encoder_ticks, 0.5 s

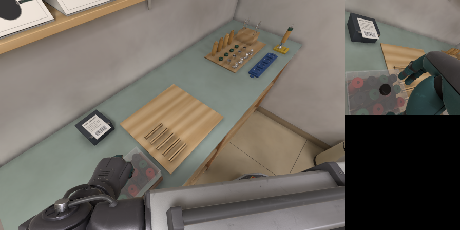R joints -50 99 279 -38 -101 89, 620 503 1092, 0 -2 -100, 69 -72 1, 60, tips 15 10 122, 24 85 123, 6 85 123, -9 31 78, -18 32 70. Torso joints 676. Base. Camera 438 480 1538, 39 -43 -81, -74 -67 0
1480,3172,279,1613,897,3064,60,15,10,122,24,85,123,6,85,123,-9,31,78,-18,32,70,676,0,0,2048

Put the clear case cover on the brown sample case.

1470,3177,281,1614,886,3068,60,15,11,122,24,85,123,6,85,123,-8,31,78,-18,32,70,676,0,0,2048
